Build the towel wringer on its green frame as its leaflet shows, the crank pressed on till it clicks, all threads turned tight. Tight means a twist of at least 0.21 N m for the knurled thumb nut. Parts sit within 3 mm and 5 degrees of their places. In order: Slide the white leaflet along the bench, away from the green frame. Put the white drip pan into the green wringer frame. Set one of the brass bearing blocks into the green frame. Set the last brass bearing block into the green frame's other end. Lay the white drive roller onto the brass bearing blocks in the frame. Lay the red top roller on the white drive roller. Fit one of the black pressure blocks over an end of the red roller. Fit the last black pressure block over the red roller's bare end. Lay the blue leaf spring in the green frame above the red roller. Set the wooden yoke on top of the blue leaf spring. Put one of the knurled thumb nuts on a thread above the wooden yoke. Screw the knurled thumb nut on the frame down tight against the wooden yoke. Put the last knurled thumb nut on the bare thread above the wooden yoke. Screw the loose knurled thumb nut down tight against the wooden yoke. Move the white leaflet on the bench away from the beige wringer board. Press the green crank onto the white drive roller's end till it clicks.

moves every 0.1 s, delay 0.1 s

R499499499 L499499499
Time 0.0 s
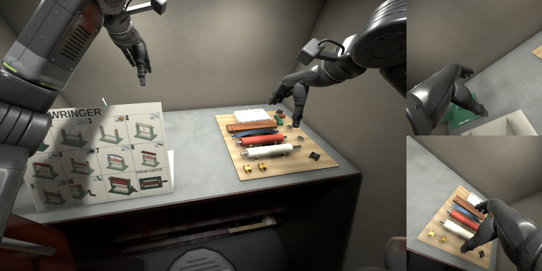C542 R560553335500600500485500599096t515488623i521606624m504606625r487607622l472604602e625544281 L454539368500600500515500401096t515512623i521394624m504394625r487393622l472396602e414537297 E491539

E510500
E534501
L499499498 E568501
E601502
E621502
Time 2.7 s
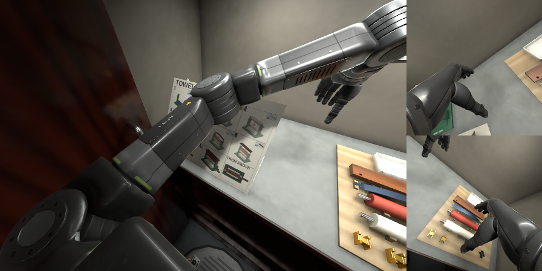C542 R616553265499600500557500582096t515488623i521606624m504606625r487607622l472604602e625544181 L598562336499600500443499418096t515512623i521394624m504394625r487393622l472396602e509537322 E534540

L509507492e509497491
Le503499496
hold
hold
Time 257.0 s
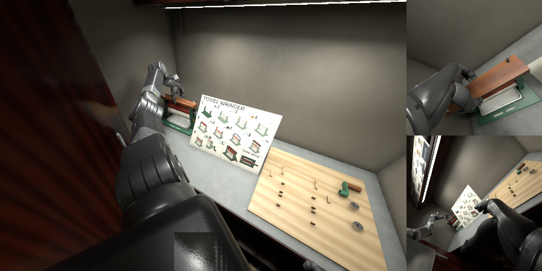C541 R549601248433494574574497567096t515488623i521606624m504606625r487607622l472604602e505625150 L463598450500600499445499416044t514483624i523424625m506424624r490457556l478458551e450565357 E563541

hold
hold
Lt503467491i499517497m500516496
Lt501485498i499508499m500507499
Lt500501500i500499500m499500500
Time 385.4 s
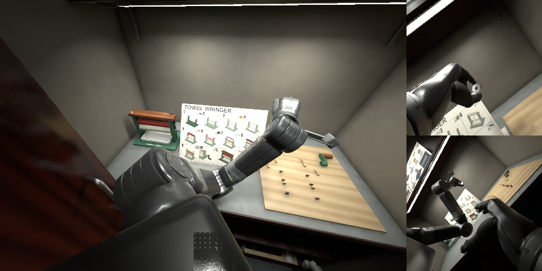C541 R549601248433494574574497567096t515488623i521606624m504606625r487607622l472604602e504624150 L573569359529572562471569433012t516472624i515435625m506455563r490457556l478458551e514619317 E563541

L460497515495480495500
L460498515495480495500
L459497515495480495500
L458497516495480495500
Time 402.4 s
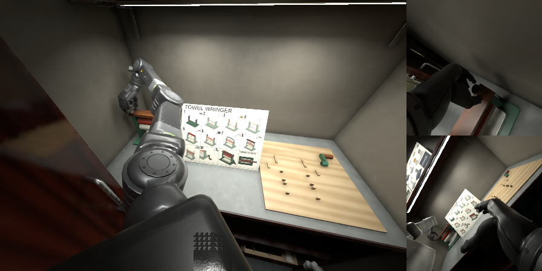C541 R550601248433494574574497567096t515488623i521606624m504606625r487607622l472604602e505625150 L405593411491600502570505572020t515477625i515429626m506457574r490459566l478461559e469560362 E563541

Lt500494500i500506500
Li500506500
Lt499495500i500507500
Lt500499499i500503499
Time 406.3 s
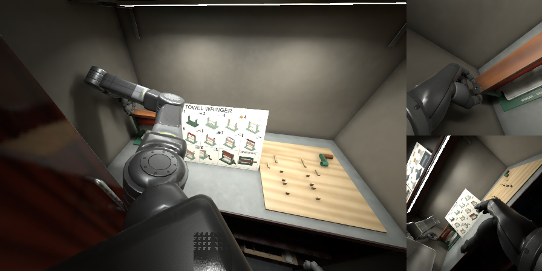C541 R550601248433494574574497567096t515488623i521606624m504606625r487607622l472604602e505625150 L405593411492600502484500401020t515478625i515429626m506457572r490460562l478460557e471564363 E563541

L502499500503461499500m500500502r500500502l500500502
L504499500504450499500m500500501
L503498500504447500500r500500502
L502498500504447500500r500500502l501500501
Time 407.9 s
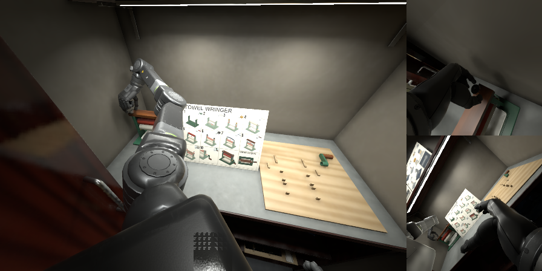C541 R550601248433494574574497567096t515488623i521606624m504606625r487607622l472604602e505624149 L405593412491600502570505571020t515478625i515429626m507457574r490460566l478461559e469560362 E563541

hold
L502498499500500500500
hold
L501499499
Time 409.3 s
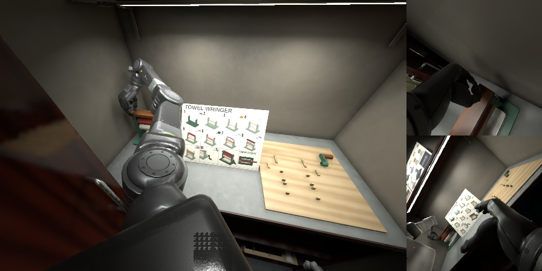C541 R550601248433494574574497567096t515488623i521606624m504606625r487607622l472604602e505625150 L405593412492600502570505571011t515472624i516436626m507457572r490460564l479460557e469560363 E563541

L502498500498527500500m500500497r500500497l500500498
L503499500497538501500m500500497l500500498
L503499500496545502500t502486496m500500497r500500497l500500498
L502499500496549502500e539518495
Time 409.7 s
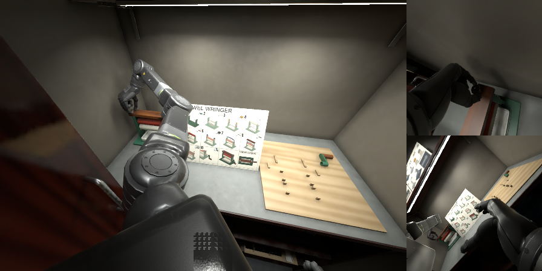C541 R550601248433494574574497567096t515488623i521606624m504606625r487607622l472604602e505625150 L405593412493600502591506541011t515472624i516436626m507457568r490460561l479460555e483569362 E563541

L502499499496553502500m500500497r500499497l500499498
L502498499496553502500
L501499499495553502500m500500497r500499498l500499498
L501499499495553502500
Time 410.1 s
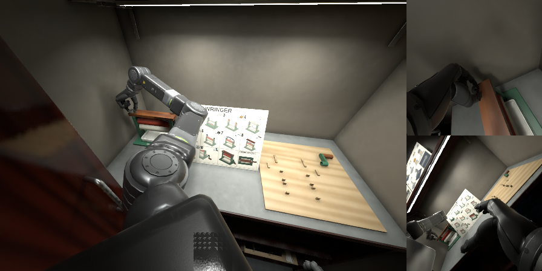C541 R549601248433494574574497567096t515488623i521606624m504606625r487607622l472604602e505624150 L405593412493600502596508472011t516472624i516436626m507456565r490459558l478459553e493570361 E563541

L501499499496553502500
L501499499496552502500m500499499r500499499l500499499
L500499499496553501500
L500499499496553501500
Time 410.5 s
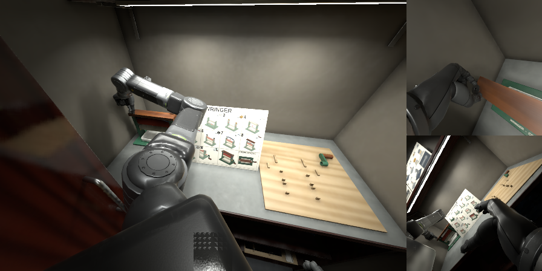C541 R549601248433494574574497567096t515488623i521606624m504606625r487607622l472604602e504624150 L405593412491600501553506416011t517473624i516436626m507456563r490458557l478458551e487566363 E563541

L500499499496554501500t499486496r500498499
L501499499496549501500
L501498499497532500500
hold
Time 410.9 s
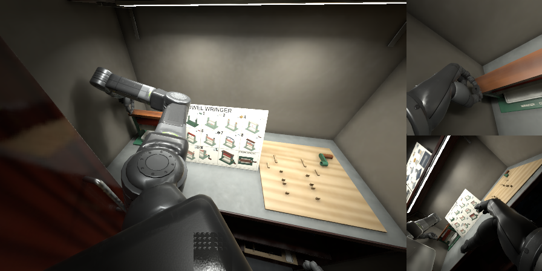C541 R549601248433494574574497567096t515488623i521606624m504606625r487607622l472604602e505624150 L405593412491600502488501401012t518473624i516437626m507456563r490457556l478458551e472562363 E563541

hold
L502498499500500500500t496485496m500499500
hold
hold
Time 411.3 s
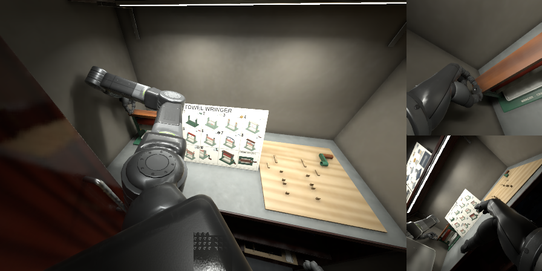C541 R549601248433494574574497567096t515488623i521606624m504606625r487607622l472604602e505625150 L405593412491600502483501401012t518473624i516437626m507455563r490457555l478458551e472561363 E563541

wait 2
Lt499492498i501508498
Lt500499500i500501500
Lt500501500i500499500
Lt500501500i500498500
Lt500502500i500498500
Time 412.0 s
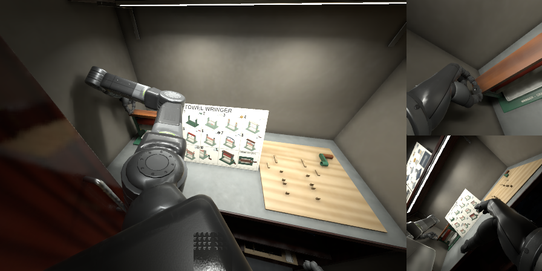C541 R549601248433494574574497567096t515488623i521606624m504606625r487607622l472604602e505625150 L405593412492600502483501401015t518475625i516435626m507455563r490457555l478458551e472561363 E563541

Lt500502500i500498500
Lt499505500i500494500m500501504r500501502l500501501
Lt498502499i499495499m500501506r500502506l501502505
L502499500t498500499r500502504l500501503
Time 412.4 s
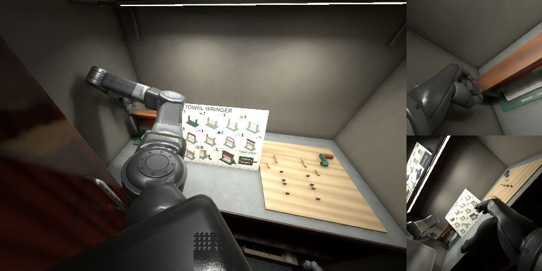C541 R550601248433494574574497567096t515488623i521606624m504606625r487607622l472604602e505625150 L405593412492600502483501401021t517479625i516430626m507456566r490458558l478459552e472561363 E563541

Lt498498500m499500506r500503504l501502505
L501499500501491500500m499501505r500502504l500500503
L500499499502472499500l500500503
L501499499503456499500m500500502l500500502
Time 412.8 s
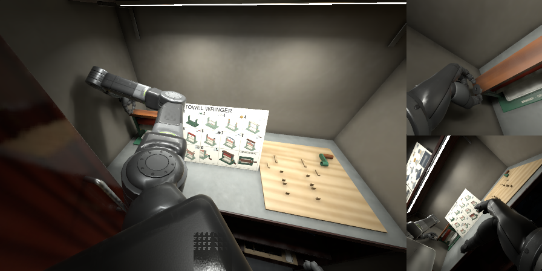C541 R550601248433494574574497567096t515488623i521606624m504606625r487607622l472604602e505625150 L405593412492600502498502400019t515477624i515429625m506457573r490461563l478460557e476562363 E563541

L502498499504448500500m500500502r500500502
L502498499504447500500r500499502l501501502
L502498499505447500500
L501499499505447500500
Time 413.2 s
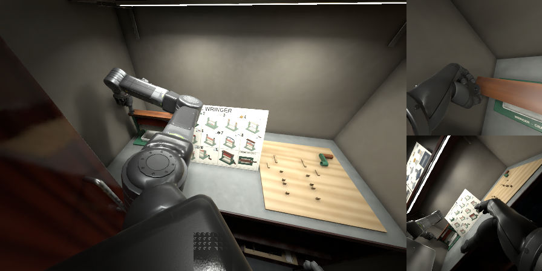C541 R549601248433494574574497567096t515488623i521606624m504606625r487607622l472604602e505625150 L404593411493600502563506423019t515477624i515428625m506457574r490460566l479461559e490567362 E563541

L501499500504446500500
L501498500504447500500
L501498501504447500500
L501498500504448500500
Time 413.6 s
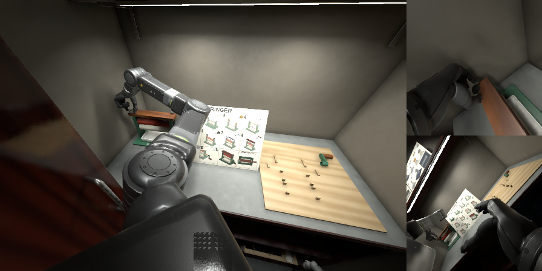C541 R549601248433494574574497567096t515488623i521606624m504606625r487607622l472604602e504624150 L405593412493600502599508485019t515477624i515428625m506457574r490460566l479461560e493570361 E563541

L501498500504447500500
L501498499504449500500
L501499499504454499500
L501498499504459499500
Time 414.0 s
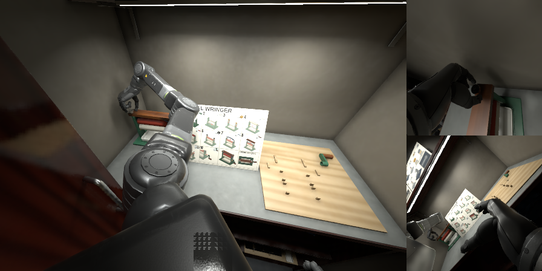C541 R549601248433494574574497567096t515488623i521606624m504606625r487607622l472604602e505624149 L405593412491600502586507550019t515477624i515428625m506457574r490460566l479461560e479565363 E563541

L501498499503471499500
L501499498501486499500
hold
hold
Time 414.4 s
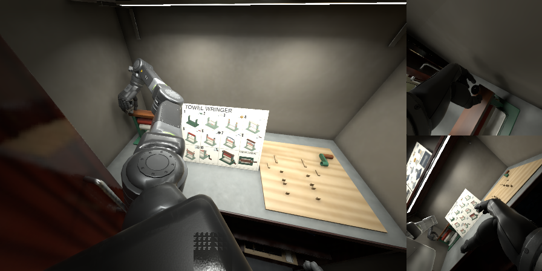C541 R550601248433494574574497567096t515488623i521606624m504606625r487607622l472604602e505625150 L405593412491600501570505571019t515477624i515428625m506457574r490460566l479461560e470559363 E563541

hold
Lt500496500i500504500
Lt500495500i500505500
Lt500495500
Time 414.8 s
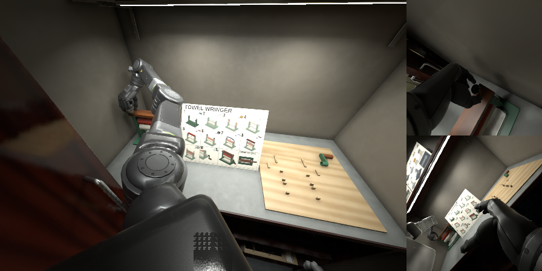C541 R550601248433494574574497567096t515488623i521606624m504606625r487607622l472604602e505624150 L404593412492600502570505571015t515474625i515431625m506457574r490460566l479461560e469559363 E563541

Lt500495500i500505500
Lt500501500i500505500
Lt500501500i500503500
Lt500494499i500505499m500500499l500500499
Lt501488497i502510497m500500497r500500497l500500498
Lt501483495i502514495l501500497
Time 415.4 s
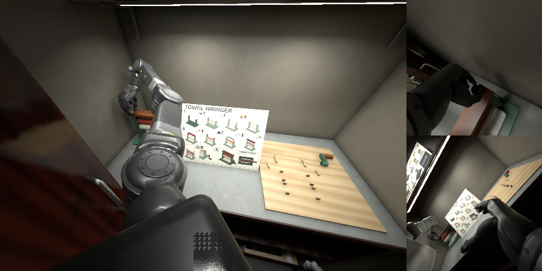C541 R550601248433494574574497567096t515488623i521606624m504606625r487607622l472604602e505624150 L404593412492600502570505571012t515472625i515435626m506457573r490460565l479461559e469559363 E563541

Lt501485496m500500497
L502498499500504500500t501485496i502515496m500500497r500500497l501499497
L502498500499517500500m500500497
L502498499498531501500m500500497r499500497l500500498
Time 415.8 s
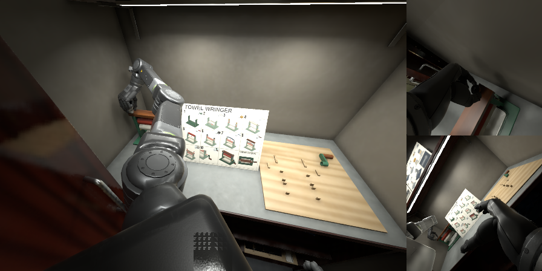C541 R550601248433494574574497567096t515488623i521606624m504606625r487607622l472604602e505624150 L405593412492600502576504565011t515471624i515435625m506457569r491460561l479460555e473561363 E563541

L502498499497541502500m500500497r499500497l500500498
L502498499496546502500e542520496
L502499499495551502500m500500497r500499497l500499498
L501499499495553502500
